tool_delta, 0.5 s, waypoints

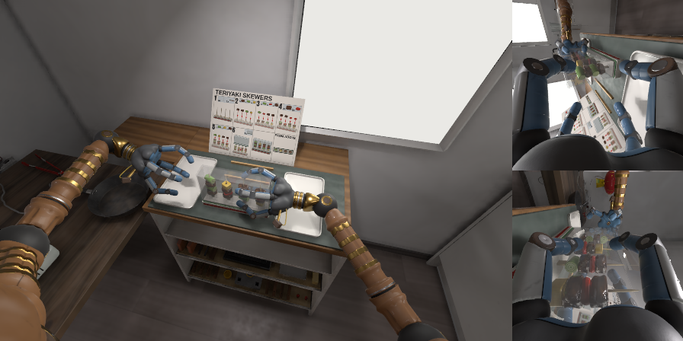R -45 634 539, -97 1 25, 17 -71 69, 75, tips 0 -48 178, 45 -3 177, -3 46 177, -48 1 178. L -275 625 597, 89 40 -22, -44 65 -61, 111, tips 0 65 179, 65 1 178, 0 -65 179, -65 0 179. Base. Head 7 45. Camera 756, 0 71 71, 100 0 0

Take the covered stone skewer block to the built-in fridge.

R511510499499501500486t500529487i464508483m508463483r540493481 L501500500500500500501t500501500i500500500m500500500r500499500 B500500500
